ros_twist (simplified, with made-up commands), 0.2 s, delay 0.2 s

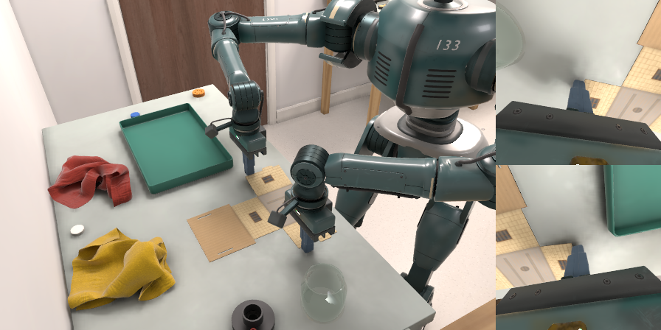R 387 -259 28, 0 0 -100, -35 -94 0, 0. L 485 -4 12, 0 0 -100, -35 -94 0, 0. Base. Camera 972 330 674, -56 -57 -61, -68 73 -5

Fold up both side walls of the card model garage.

right_twist: {linear: {x: 0.009, y: 0.030, z: 0.040}, angular: {x: 0.35, y: -0.16, z: -0.01}}
right_gripper: {position: 0.000}
left_twist: {linear: {x: 0.000, y: 0.000, z: 0.000}, angular: {x: 0.00, y: 0.00, z: 0.00}}
left_gripper: {position: 0.000}
cmd_vel: {linear: {x: 0.000, y: 0.000}, angular: {z: 0.00}}
